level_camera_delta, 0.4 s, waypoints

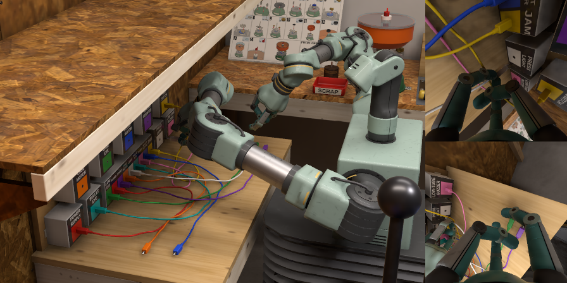R 112 772 1809, -50 81 31, 68 59 -43, 28, tips 0 28 103, 17 10 147, -17 10 147. L -100 792 1743, -43 78 45, -87 -49 2, 13, tips 0 -28 100, 7 -3 143, -7 -4 143. Base. Camera 846, 0 42 91, 100 1 0

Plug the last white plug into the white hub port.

R500500500501500500501t500500500i500500499m500500500 L486509508501500500487t500500500i490503494m509502495 B500500500
